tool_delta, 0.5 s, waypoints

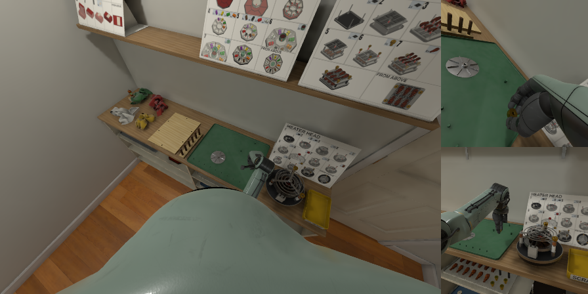R 196 848 434, -1 100 -1, 8 1 100, 16, tips 19 37 148, 31 73 150, 7 72 150, -14 52 67. Base. Camera 1807, 0 83 56, 100 0 0

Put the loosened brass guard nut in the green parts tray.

R528525565498500520485t500512497i499494498m500494498r500500500 B500500500
